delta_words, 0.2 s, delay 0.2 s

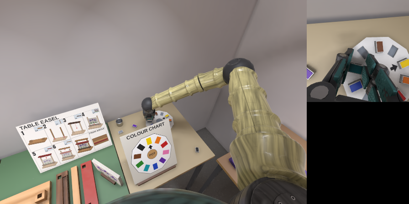R -29 824 704, 0 92 39, 100 -1 2, 31. Base. Camera 883, 0 69 72, 100 0 0

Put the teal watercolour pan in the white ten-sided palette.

R down 14 tipaway 0 close 10 B500500500
